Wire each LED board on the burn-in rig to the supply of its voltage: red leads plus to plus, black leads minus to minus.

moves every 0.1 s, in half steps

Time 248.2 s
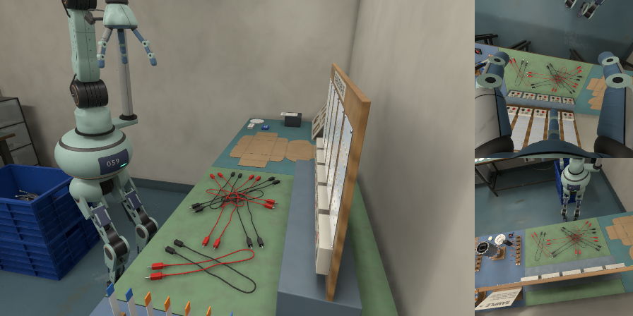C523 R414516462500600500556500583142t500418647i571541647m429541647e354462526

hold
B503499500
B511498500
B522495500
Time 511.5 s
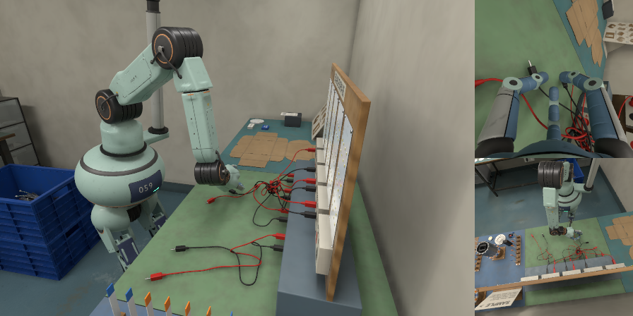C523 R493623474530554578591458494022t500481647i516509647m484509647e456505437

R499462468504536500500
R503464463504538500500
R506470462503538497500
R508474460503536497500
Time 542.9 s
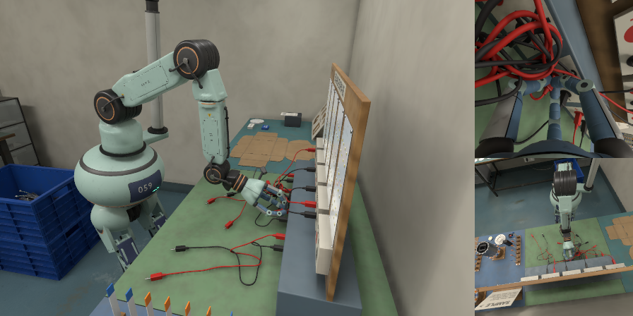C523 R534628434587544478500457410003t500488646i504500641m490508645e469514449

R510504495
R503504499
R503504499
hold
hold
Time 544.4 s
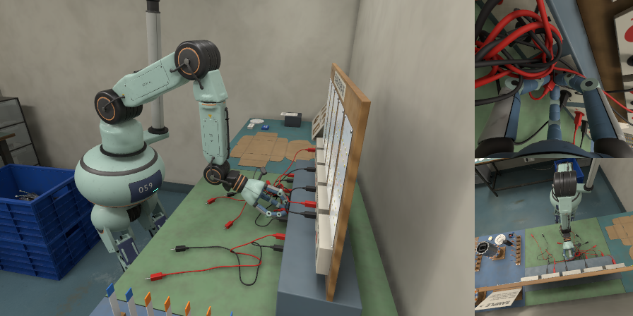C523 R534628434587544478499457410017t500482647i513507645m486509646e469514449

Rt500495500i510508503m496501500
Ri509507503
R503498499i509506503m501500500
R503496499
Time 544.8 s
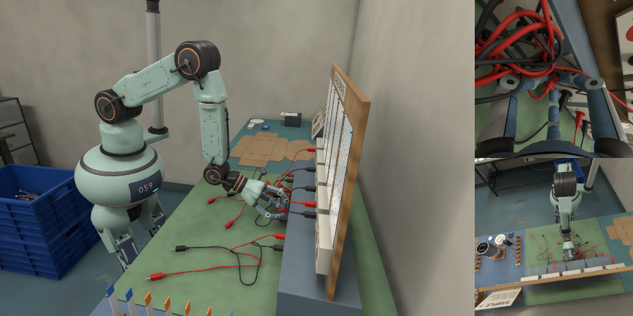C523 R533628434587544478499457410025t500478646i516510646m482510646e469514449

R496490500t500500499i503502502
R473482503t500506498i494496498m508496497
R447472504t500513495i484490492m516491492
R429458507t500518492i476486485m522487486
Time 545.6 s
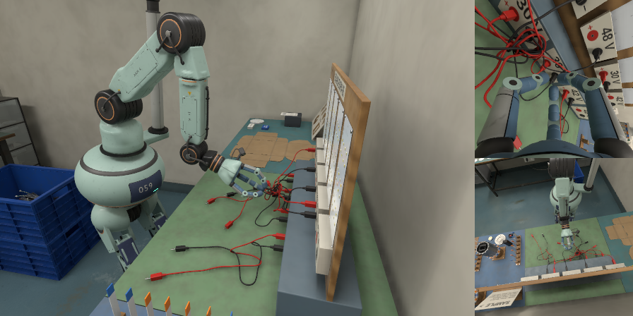C523 R515612438587544478499457410016t500483646i513507645m487507645e457495452

R508420563
R525430569
R539440572
R548448576
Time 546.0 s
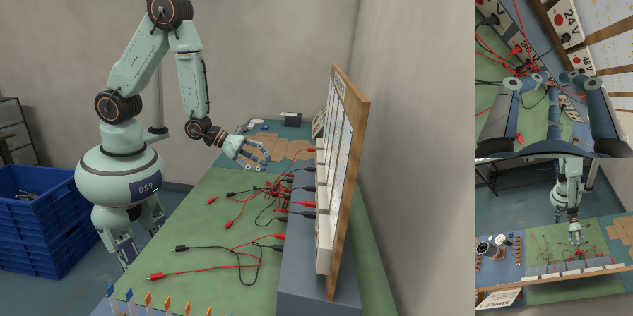C523 R519594454587544478499456410022t500481647i516509646m483509646e448481468

R556456579
R561466576
R567476578
R569484577
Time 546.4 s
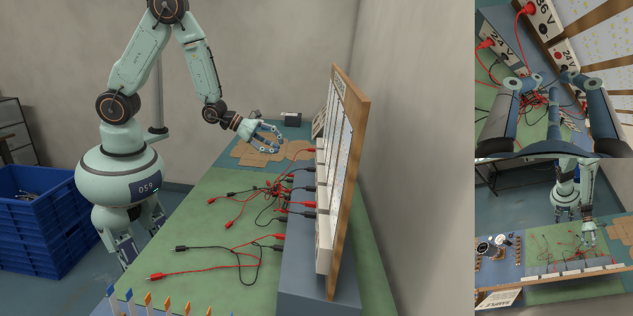C523 R532586471587544478499456410022t500481647i516509646m483509646e446477479

R573492574
R574502571
R576512565
R575522556
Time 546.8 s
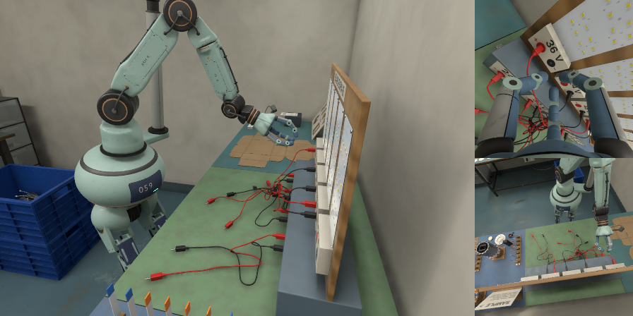C523 R547586485587544478499456410022t500481647i516509646m483509646e453483488

R569528545
R554528527
R534522511
R515512501
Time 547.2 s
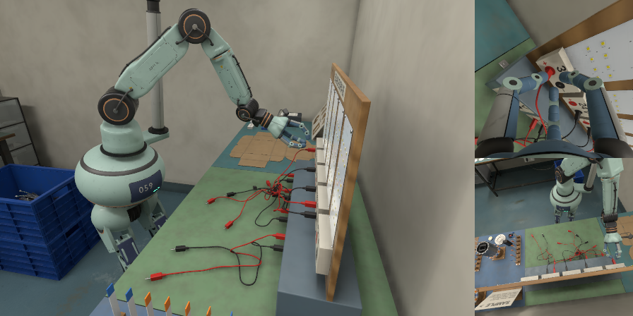C523 R561592494587544477499456410022t500481647i516509646m483509646e461491492

hold
hold
hold
hold
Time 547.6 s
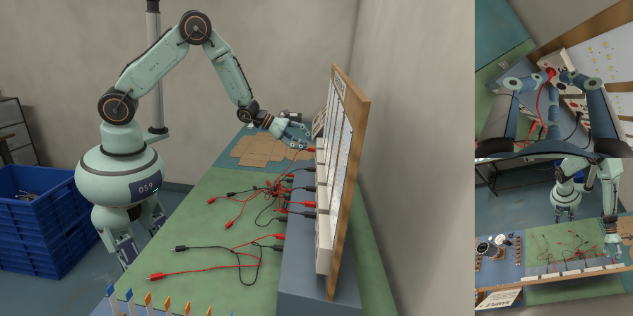C523 R561593494587544478499456410022t500481647i516509646m483509646e462492492

R508506496
R515514495
R517518494
R517516494
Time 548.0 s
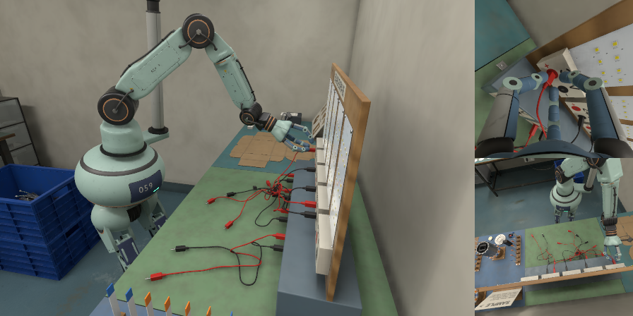C523 R564595493587544478499456410022t500481647i516509646m483509646e464494492

R517512494
R512512496499500502500t500506500i496498500m504498500
R508506496
R504502500t500506500i496498500m504498500
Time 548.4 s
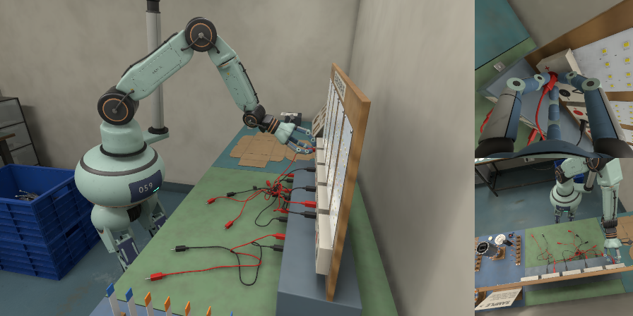C523 R566597492587545478500456410015t500485647i513508646m486508647e466497492

R503502499t500501499i496498500m504498500
R503502499t500502499i498499500m501499500
Rt500511494i489494493m512493493
Rt500520490i479488485m522487485
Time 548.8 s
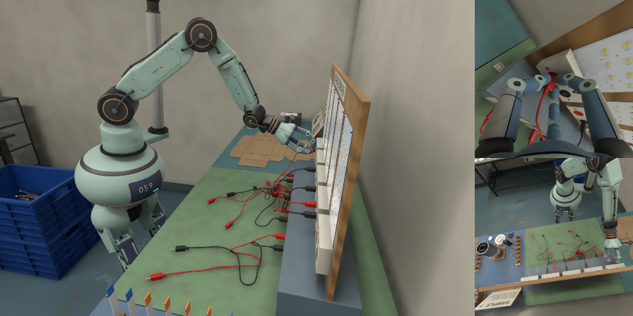C523 R567598492587545478500456410011t500486647i509506646m488508647e466497492

Rt500526485i474485478m528483477
Rt500524485i481489484m527481477
R498500499
R496500499t500523486i482489485m526481478
R494500500
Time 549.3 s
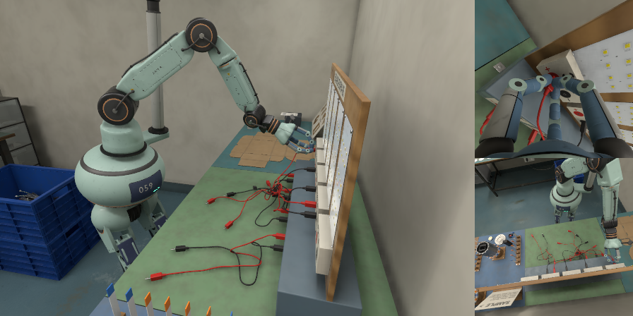C523 R567598492587544478500456410003t500488646i503502642m490508646e466497492

R491500501
R487500501t500522486i483489486m525480478
R484500503
R482500504
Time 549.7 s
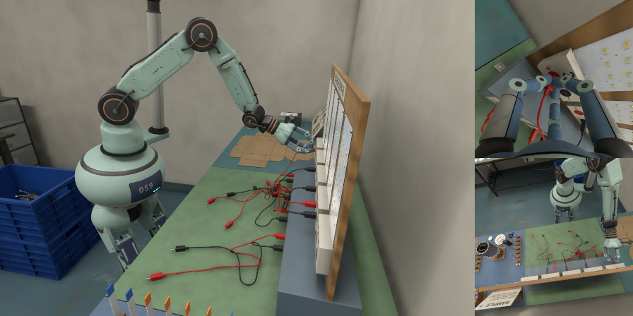C523 R566598492587544478499456410003t500488646i503502642m490508646e466497492

R480500503
R477500504t500522487i484490487m524479479
R482502504
R488502504t500519489i487492490m521480482
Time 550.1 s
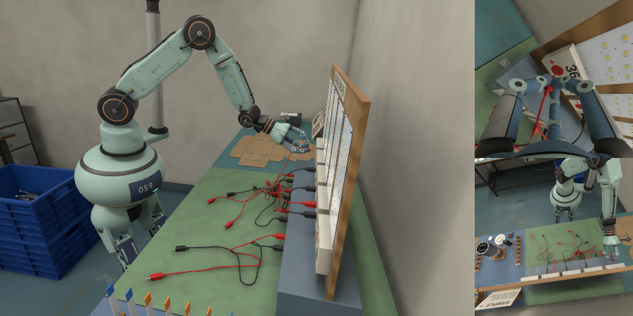C523 R562598493587544478499456410003t500488646i502502641m489508646e465495492

R488500504t500515492i492495495m516483487
R490500503
hold
Rm516482486
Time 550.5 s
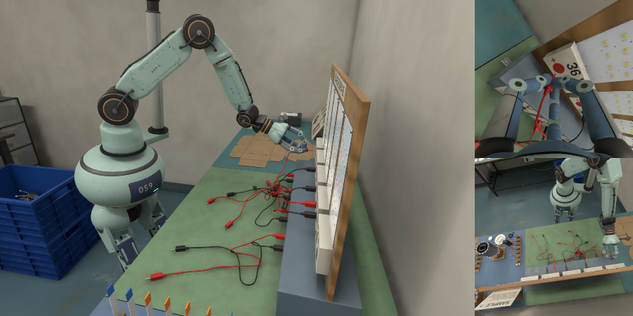C523 R560598494587544478499456410003t500488646i503502642m489508646e464494493

hold
R496500499i493496495
R479496494
R456492486501500498500
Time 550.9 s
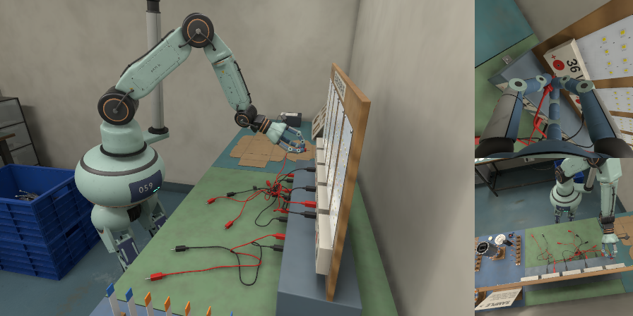C523 R558598493587545478500456410003t500487646i502502641m489507646e463493492

R441486463
R436484437499502497500t500517490i492496494m517481485
R441486418t500519489i490495493m519480483
R450490411t500521487i488494491m522479480
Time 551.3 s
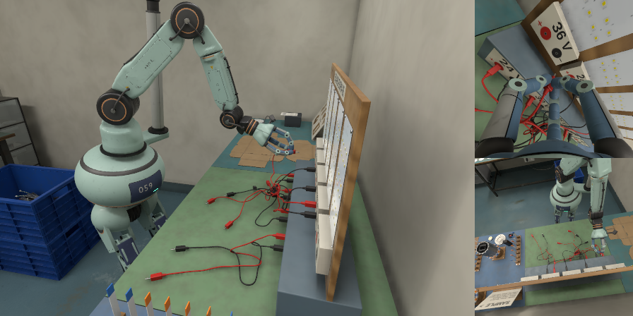C523 R544594478587543477498456410003t500488646i502502641m489507646e458487485

R458492407
R463494405499502497500
R471498401
R478502400t499521487m522478479
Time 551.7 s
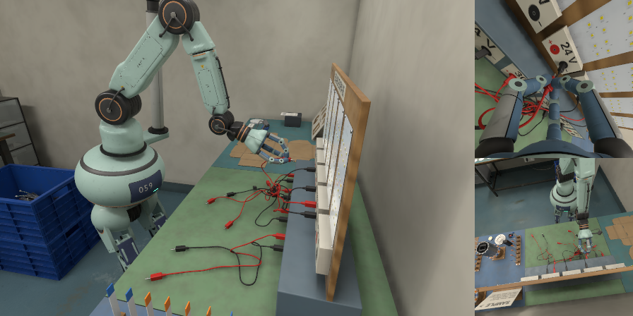C523 R537593460588542477497456410003t500488646i502502641m489507646e454484473

R487508397499502497500
R499512399
R517516408
R532518420499502497500
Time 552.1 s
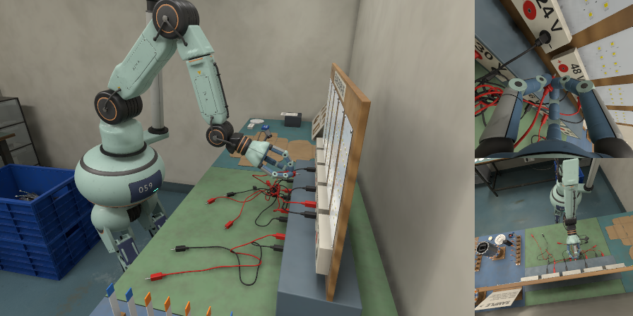C523 R539596436588540476496455411003t500488646i502502641m489507646e454488460

R539514446
R538508474
R522504491
R507500498
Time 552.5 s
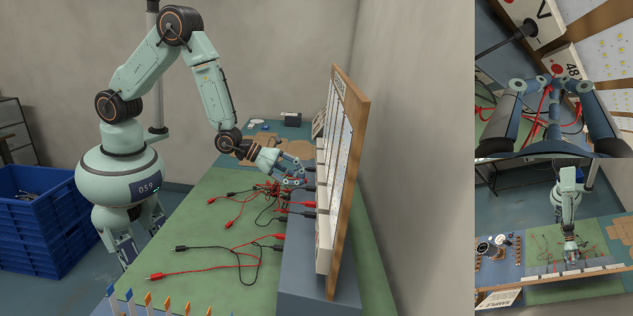C523 R545598431588540475495455411003t500488646i502502641m489507646e457492456

hold
Rt499522487i489495493m522477479
R502500501
R508502501501496498500
R513502499499492497500t499524485i488494491m525476475
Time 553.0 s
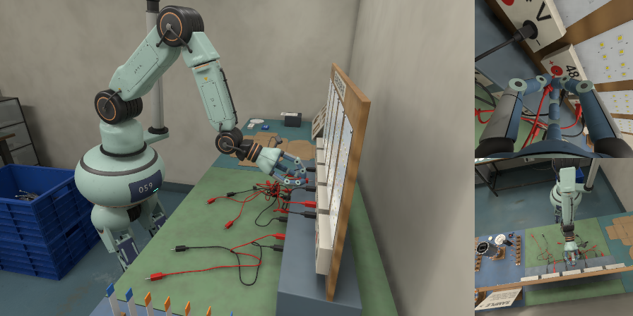C523 R546598431589539477497455411003t500488646i502502641m489507646e457493456

R517500496t499525484i487493490m526475474
R517500496t499525484
R518502496t499525484m525475474
R521502495
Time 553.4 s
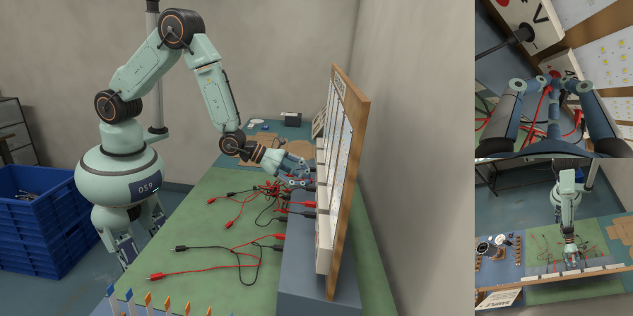C523 R549598430590538478498455411003t500488646i502502641m489507646e458494455

R526504493t499524485i487494491m525476475
R526504493
R524504494i483490485m528484478
R514504497
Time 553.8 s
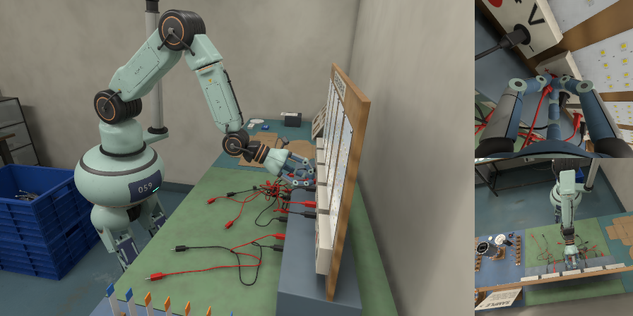C523 R551598429590539478498455411003t500488646i502502641m489507645e459495455

R505504498501500498500
R498504499
R497504501
hold
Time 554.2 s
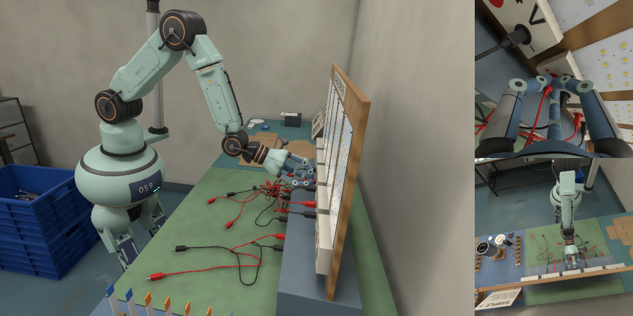C523 R551598430590538478497455411003t500489646i502502641m490508645e459495455

Ri482488484
hold
Rt500518490i486491489m521485485
R503502499t500506497i495497497m508495496
Rt500499500i501501500m499500500
Rt500497500i503502500m498501500
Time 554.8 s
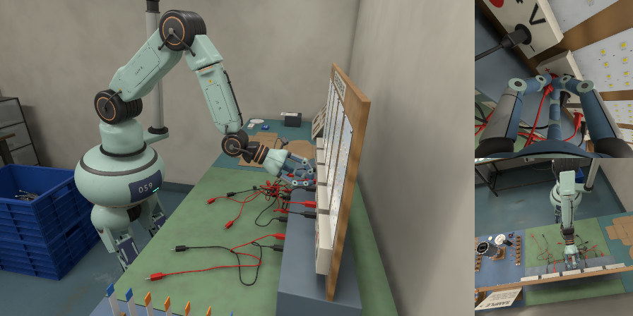C523 R551598430590538478497455411006t500487646i503503641m488509646e459495455

R498498499499498502500t500495500i505503501m496502500
R479488499500484504500t500490500i514507504m491504500
R454478498502470507500t500491500i514507504m491503500
R424472491501464509500t500495500i511506503m495501500
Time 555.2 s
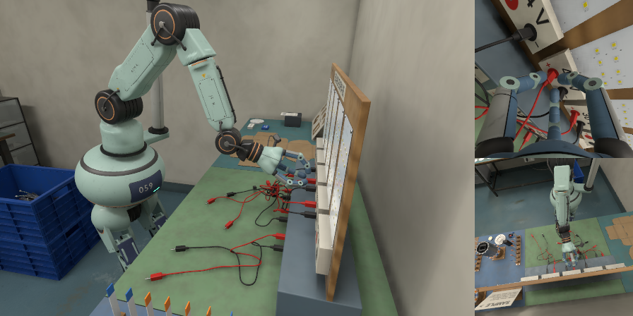C523 R547595430591540488509455411024t500478646i513508644m481512646e454492452

R405474486500462511500t500501500i504502502m500499500
R399482484500462511500t500507498i494496498m508495497
R399492479500462511500t500504500i499499501m502498500
R396502476500462513500m502498501
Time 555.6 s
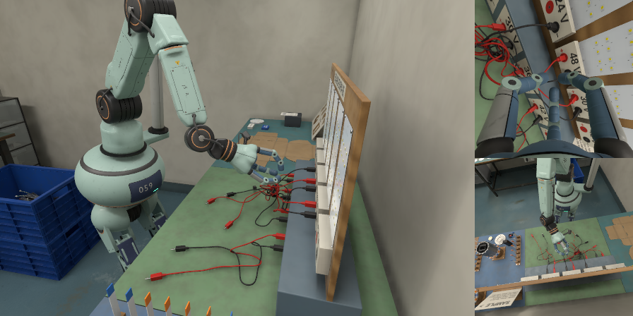C523 R522591426586548516539457419020t500482646i515508645m484510645e440484444

R399512473498462512500t500506498i493496497m507496497
R402522472496462509500t500499501i501501501m500500501
R405532473496462509500t500505498i493496497m506497497
R411544475496462511500t500496502i505503503m496502503
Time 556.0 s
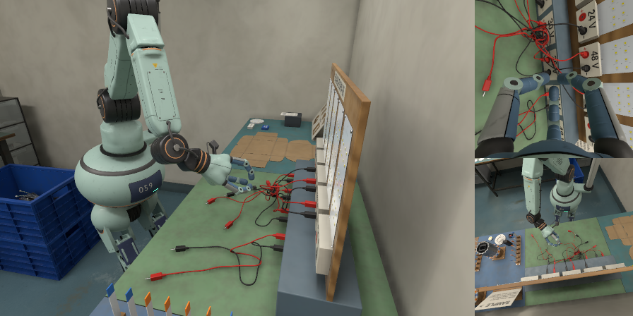C523 R501597421575555537563458434014t500484645i512507644m487508644e432485435

R416554475496462511500i504502502
R426566476496462509500
R437578481495462509500
R454588487492462510500
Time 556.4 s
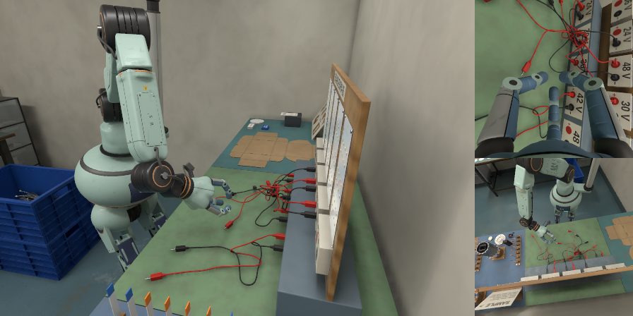C523 R487610417561560552579460453022t500481647i516509647m484509647e431496422

R472588496493464508500
R487574501493470506500
R498554506493478506500
R502528505
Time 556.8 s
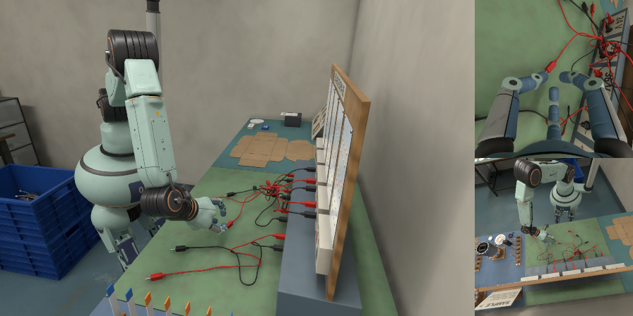C523 R482627417544565561589463475022t500481647i516509647m483509647e436508415

R501510503
hold
R500500500500500500500
R503500503
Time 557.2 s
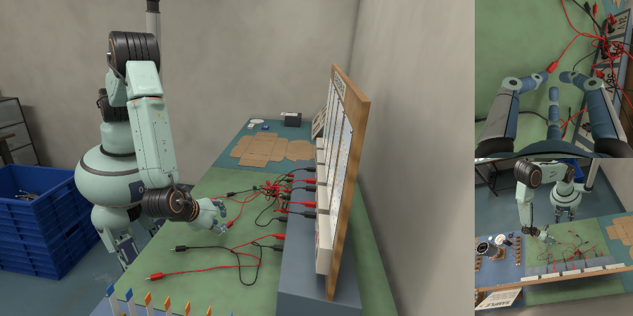C523 R482628417544566561590463476022t500481647i516509647m483509647e436509415

R513508518499500502500
R522516534
R522524534499498502500
R517530523
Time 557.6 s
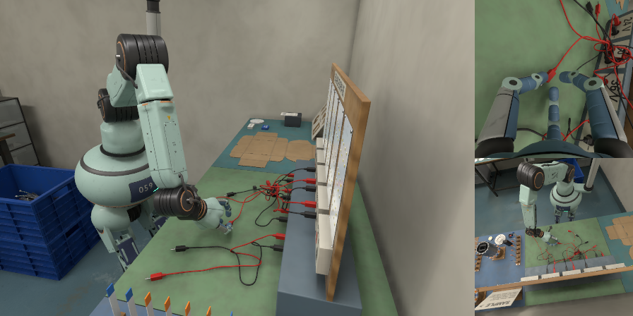C523 R486631423543566561590464476022t500481647i516509647m483509647e440511417

R513526516
R508520512
R507512511
R505506508t500506500i495498500m505497500
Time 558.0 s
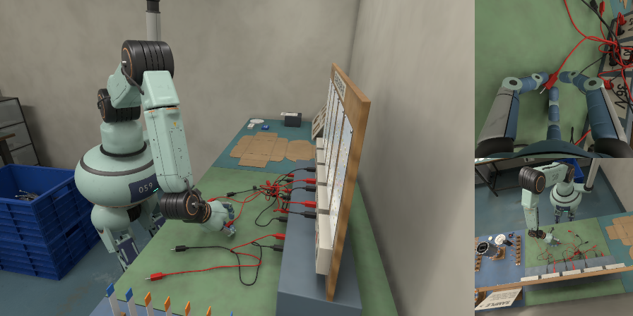C523 R488635426543566561590464477022t500481647i516509647m483509647e443514417

R504506506t500505500
R501506503t500505500i495497500m505497500
R500506500t500499500i495497499m500499499
R501508498t500502499i497498498m505496497
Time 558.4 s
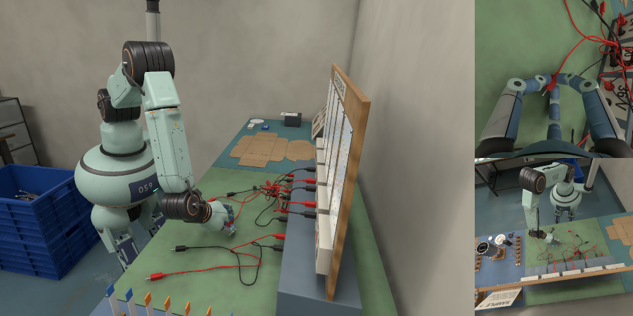C523 R488636427543566561590464477012t500487646i510506646m487509647e443514417

Rt500506497i493496495m510492494
R503506499t500509496i489494493m514489492
Rm514489492
Ri493496496m513488492
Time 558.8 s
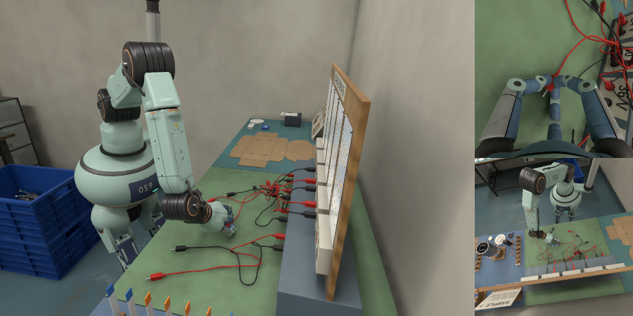C523 R488636427543566562590464477007t500488645i506504643m489509646e443515417

R501498498
R499490497m512488492
R498478495t500507497i496498498m510489493
R496472494t500506497i500501500m508491494
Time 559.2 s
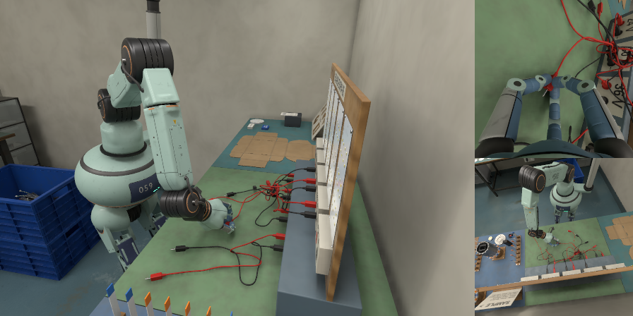C523 R488633426543567561590464476005t500487646i504502642m489508647e443513418

R495482496i501501501
Rt500507497m508490494
hold
hold
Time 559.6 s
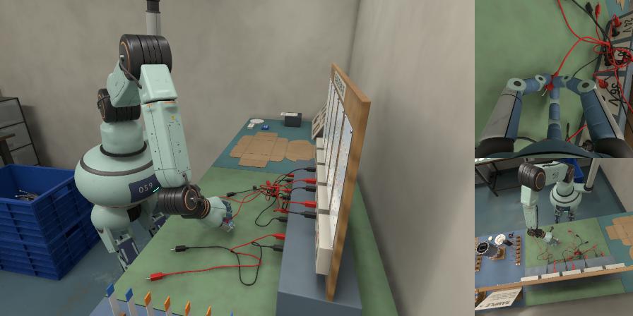C523 R488632425543567561590464476006t500487646i505503643m489508646e442511418

R500478504487506501500t500512494i494497496m513487491
R500456511471512502500t500516491i489494492m518484486
R499434519466514504500t500517490i488493491m520483484
R502422524468512505500t500516491i492495494m519483485
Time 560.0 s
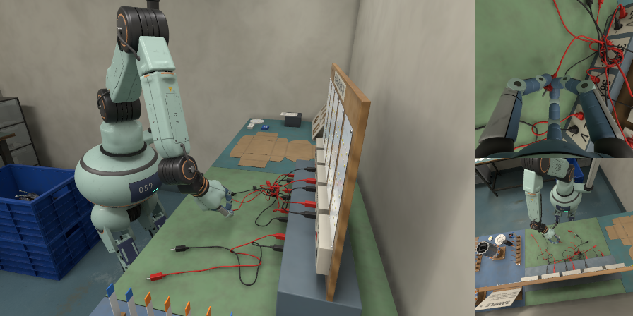C523 R488624427546576546589461476004t500488646i503502641m489508646e439496428

R506414530467512507500t500518489i490493493m522481482
R508416535467512509500t500521487i487492490m525479478
R509416540466512511500t500517490i493495495m519482484
R511418540468512511500t500519488i490494493m522480481
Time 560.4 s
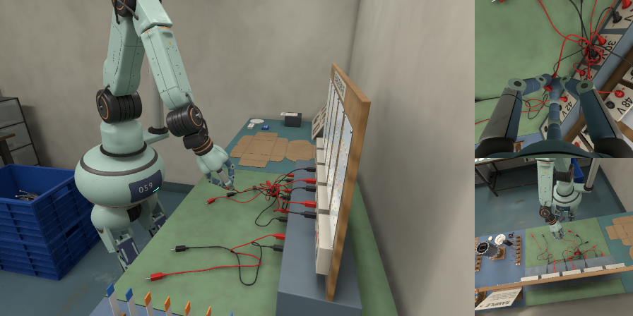C523 R490603435543589517589461478003t500488646i502502641m489507646e430475451

R512428537472512511500t499521487i488492491m525479478
R511438532477510511500t499517490i494496496m519481484
R513444533479508509500
R512450530483508506500t499517490
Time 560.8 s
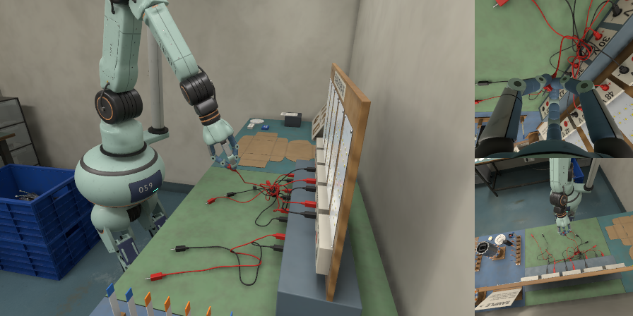C523 R492590442537593498591464479003t500488646i502502641m489507646e420465467

R509464521490506505500t499517490
hold
R501498498t499518490i495496497m519480483
R501500498500500500500
